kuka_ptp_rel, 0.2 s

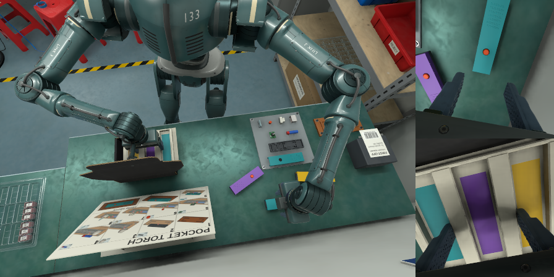R joints 72 34 -88 112 73 -88 63, 387 -94 104, 1 0 -100, 26 -97 0, 84. L joints 85 55 -95 73 90 -79 122, 531 395 125, 1 0 -100, 97 23 1, 56. Torso joints 431. Base. Camera 589 161 819, -35 -5 -94, -12 99 -1

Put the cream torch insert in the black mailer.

R: PTP_REL {A1 -0.20, A2 3.58, A3 0.39, A4 0.32, A5 0.21, A6 0.68, A7 -3.20}
R: GRIP(78.0)
L: PTP_REL {A1 -0.02, A2 -0.01, A3 0.00, A4 -0.05, A5 0.02, A6 0.01, A7 -0.04}
